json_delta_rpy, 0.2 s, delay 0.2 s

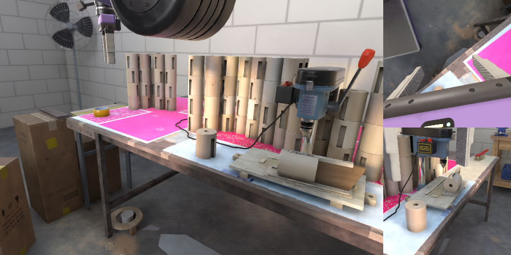R 287 633 342, 0 0 -100, 0 100 0, 110. Camera 199 -305 370, 39 87 -30, 92 -40 2

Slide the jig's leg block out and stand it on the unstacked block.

{"arm": {"position": {"x": 24.5, "y": -18.9, "z": -14.3}, "rotation": {"roll": -1.2, "pitch": -2.7, "yaw": -3.3}}}
